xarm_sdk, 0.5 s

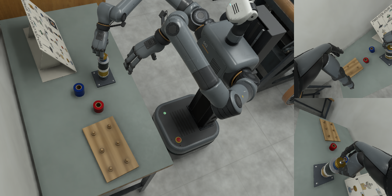R 604 -251 984, 0 1 -100, 65 76 1, 16, tips 12 24 123, 25 68 125, 6 45 63, -14 42 57. L 536 13 1235, 0 0 -100, -100 0 0, 96, tips 17 13 122, 29 -106 123, 6 -107 125, -18 -107 121. Base. Camera 880 560 2058, -31 -40 -86, -90 41 14
right.set_servo_cartesian([603.8, -251.1, 983.8, 179.4, -0.6, 139.5])
right.set_gripper_position(143)
right.move_thumb(12.0, 23.9, 123.0)
right.move_index(25.5, 68.4, 124.9)
right.move_middle(5.6, 44.9, 63.2)
right.move_ring(-13.5, 42.3, 56.8)
left.set_servo_cartesian([535.6, 12.6, 1234.8, 179.9, 0.0, -90.0])
left.set_gripper_position(850)
left.move_thumb(16.9, 12.6, 122.0)
left.move_index(29.1, -106.0, 123.5)
left.move_middle(5.6, -106.9, 124.6)
left.move_ring(-18.0, -107.0, 121.0)
base.move(0.0, 0.0, 0.0)

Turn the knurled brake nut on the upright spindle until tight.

right.set_servo_cartesian([600.6, -252.3, 985.5, 179.4, -0.6, 125.2])
right.set_gripper_position(12)
right.move_thumb(25.0, 52.9, 114.0)
right.move_index(23.5, 40.0, 113.2)
right.move_middle(5.6, 44.9, 63.1)
right.move_ring(-13.4, 42.4, 56.8)
left.set_servo_cartesian([534.2, 12.8, 1235.3, 180.0, 0.0, -90.0])
base.move(-0.1, 0.1, 0.0)
